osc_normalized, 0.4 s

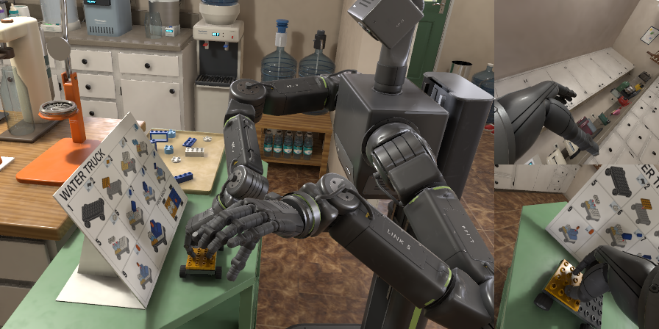R 465 174 53, 0 1 -100, 100 -4 0, 12, tips 13 22 104, 13 57 105, 5 37 62, -8 34 55, -18 33 50. L 418 518 338, 66 56 -50, -38 -32 -87, 81, tips 13 10 103, 18 -89 104, 3 -90 105, -11 -90 102, -24 -88 86. Base. Camera 410 932 690, -5 -88 -47, -100 3 4

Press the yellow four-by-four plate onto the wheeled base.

[-0.002, 0.000, -0.051, 0.000, 0.000, 0.000, 0.61, 0.000, 0.000, 0.000, 0.004, 0.008, 0.003, 0.000, 0.000, 0.000, 0.000, 0.000, 0.000, 0.000, 0.000, 0.000, -0.004, 0.000, 0.002, 0.000, 0.000, 0.000, -1.00, 0.000, 0.000, 0.000, 0.000, 0.000, 0.000, 0.000, 0.000, 0.000, 0.000, 0.000, 0.000, 0.000, 0.000, 0.000, 0.000, 0.000, 0.000]
